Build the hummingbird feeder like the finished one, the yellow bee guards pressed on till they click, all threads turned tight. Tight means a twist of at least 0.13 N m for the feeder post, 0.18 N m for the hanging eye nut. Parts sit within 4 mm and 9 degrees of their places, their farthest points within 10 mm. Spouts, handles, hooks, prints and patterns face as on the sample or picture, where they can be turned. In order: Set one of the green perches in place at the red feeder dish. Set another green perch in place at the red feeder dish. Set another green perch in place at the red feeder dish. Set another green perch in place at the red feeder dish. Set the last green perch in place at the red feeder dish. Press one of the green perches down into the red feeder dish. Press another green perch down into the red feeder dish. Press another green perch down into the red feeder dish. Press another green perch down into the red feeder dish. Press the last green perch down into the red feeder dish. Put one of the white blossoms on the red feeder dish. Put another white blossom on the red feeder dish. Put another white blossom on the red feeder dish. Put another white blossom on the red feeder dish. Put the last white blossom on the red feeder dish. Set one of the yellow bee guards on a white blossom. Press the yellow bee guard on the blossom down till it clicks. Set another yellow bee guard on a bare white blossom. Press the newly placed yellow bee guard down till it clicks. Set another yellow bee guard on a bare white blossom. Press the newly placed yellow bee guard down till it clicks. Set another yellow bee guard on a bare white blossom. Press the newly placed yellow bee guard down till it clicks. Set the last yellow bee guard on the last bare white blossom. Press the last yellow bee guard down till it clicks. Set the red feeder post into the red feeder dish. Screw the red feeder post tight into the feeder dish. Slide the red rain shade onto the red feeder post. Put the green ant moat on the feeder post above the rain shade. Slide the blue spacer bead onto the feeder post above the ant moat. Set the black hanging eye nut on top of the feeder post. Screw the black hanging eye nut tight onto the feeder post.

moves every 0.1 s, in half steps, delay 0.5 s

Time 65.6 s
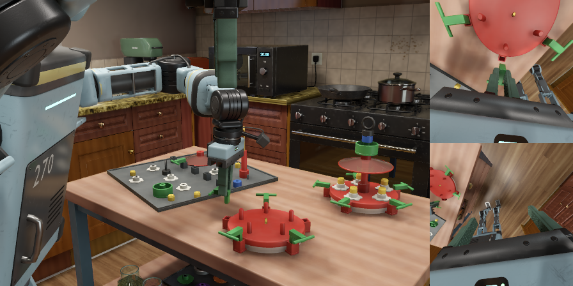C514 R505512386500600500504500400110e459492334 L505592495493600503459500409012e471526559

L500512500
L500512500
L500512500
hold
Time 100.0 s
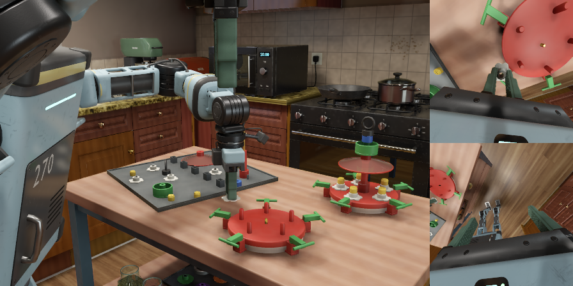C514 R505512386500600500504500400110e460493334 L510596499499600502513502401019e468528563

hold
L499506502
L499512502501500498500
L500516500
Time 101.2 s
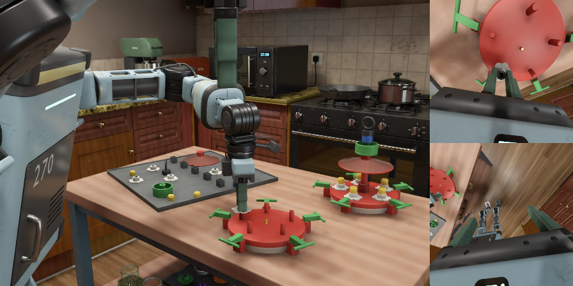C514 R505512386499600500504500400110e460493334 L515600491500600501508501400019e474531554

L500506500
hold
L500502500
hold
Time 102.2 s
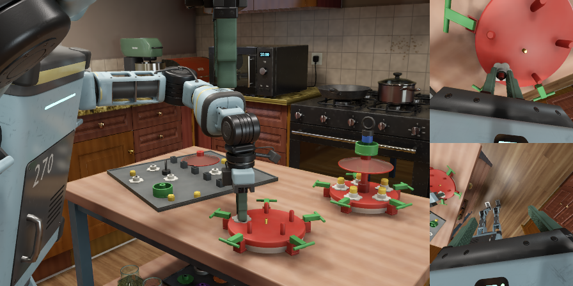C514 R505512386500600500504500400110e459492334 L515605491500600501508501400021e475533553

L499478502
L494462513500498500500
L483452528500492500500
L468460552499484502500
L457478577499476502500e448484569
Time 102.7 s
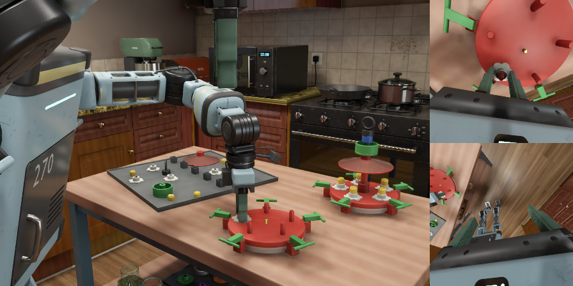C514 R505512386499600500504500400110e460492334 L515605491500600501508501400031e475533553

L448498593500472500500e434492580
L445504596500472500500e422500582
L442510597499472502500e417506575
L445506596499472502500
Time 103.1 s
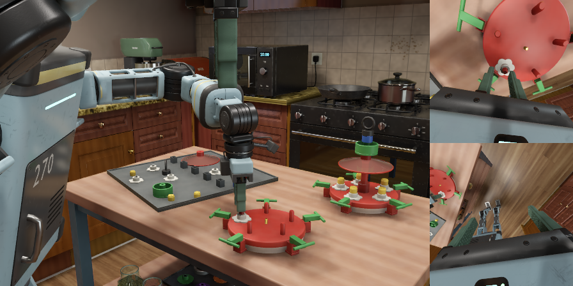C514 R505512386499600500504500400110e460492334 L513598494501600501511501401031e473529557

L444510598501470503505
L444508598502470501500
L444508598500472500500
L444508598500472500500
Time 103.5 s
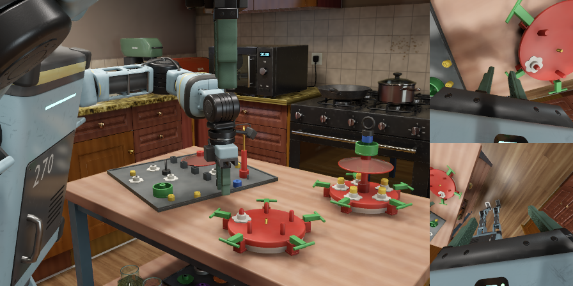C514 R505512386499600500504500400110e460493334 L503596512500600501530501405031e459528573

L444508598500472500500
L444506598502470501500
L446508598501470503500
L446508598499472502500
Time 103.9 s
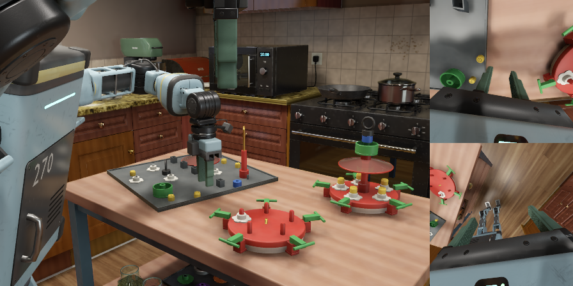C514 R505512386499600500504500400110e459492334 L490597533500600501550501413036e438529587

L446508597500472500500e405508502
L445508594502472501500e411514498
L454506580502476501500e429510493
L471502557501482498500
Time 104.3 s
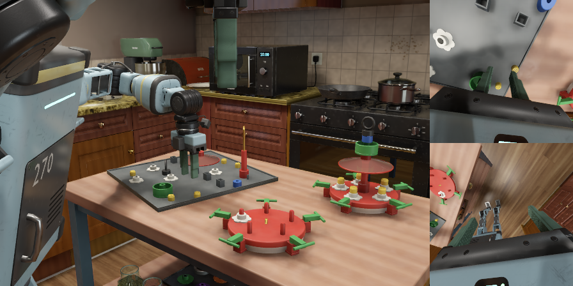C514 R505512386499600500504500400110e459492334 L478599554500600501567501426036e414531594

L479506532
L494502513502496501500
L499500502
hold
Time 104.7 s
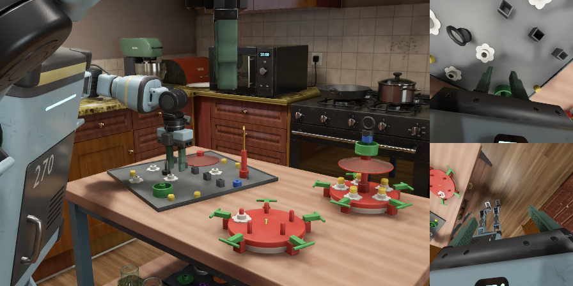C514 R505512386499600500504500400110e460493334 L466601574499600500582501442036e394533595

hold
L500514500
L500528500
L500536500
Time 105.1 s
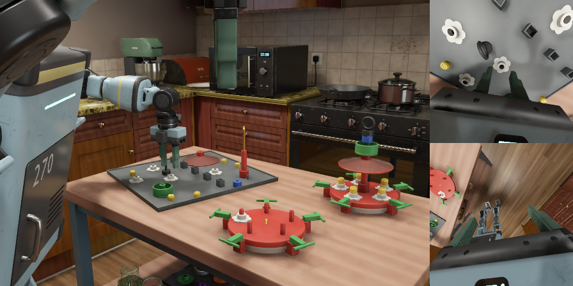C514 R505512386499600500504500400110e460492334 L461601583499600500586501450036e387533593

L500534500
L500528500
L500518500
L502510501
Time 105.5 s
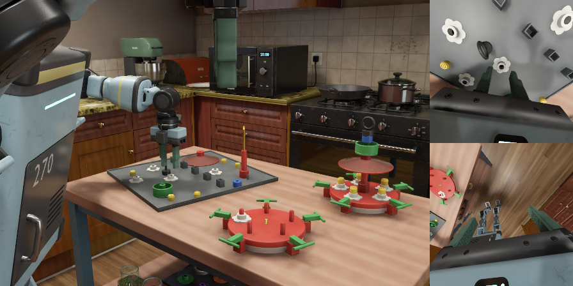C514 R505512386500600500504500400110e459492334 L461602583499600501586501450036e387533594

L500506500
L500504500
hold
hold
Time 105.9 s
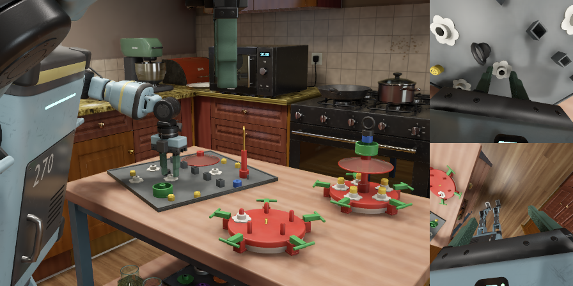C514 R505512386499600500504500400110e459492334 L461610583499600501586501450036e389533594

L500500500500500500481
hold
hold
hold
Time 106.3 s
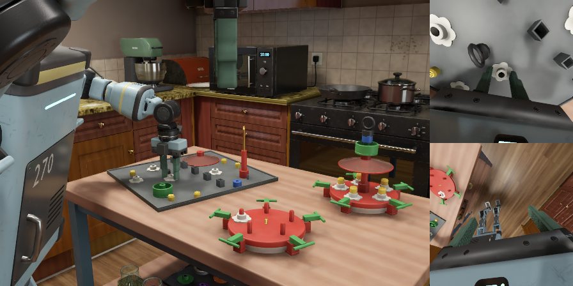C514 R505512386499600500504500400110e459492334 L461611583499600501586501450036e390533594

hold
hold
L501488498
L504476491
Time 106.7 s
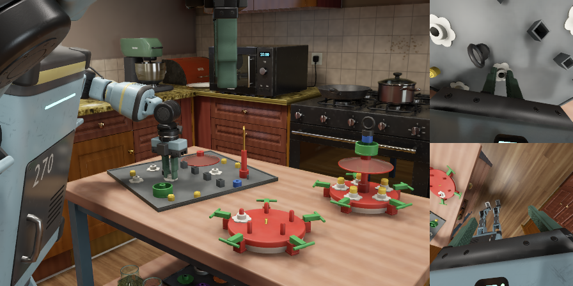C514 R505512386499600500504500400110e459492334 L461611583499600501586501450020e390533594

L514470473
L524468451499502502500
L536474428
L545484413500502500500
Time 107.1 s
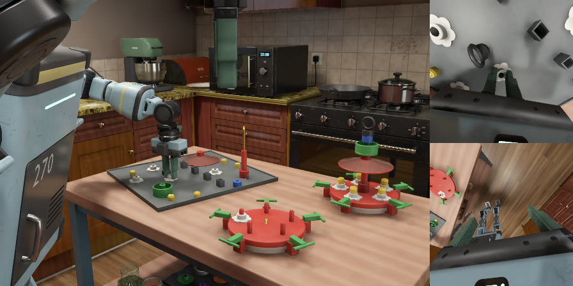C514 R505512386499600500504500400110e459492334 L461611583499600501586501450019e390533594

L549490408
L547490407498502499500
L547490407
L548488405500502500500e601490483
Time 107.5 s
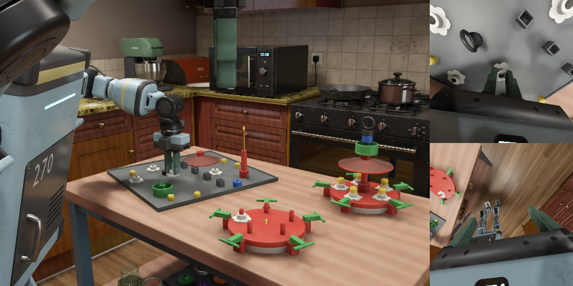C514 R505512386500600500504500400110e459492334 L465605575499600501586502449019e392533594

L548488405500502500500e605486476
L548488405500502500500e603484469
L546492406
L547488407498502499500
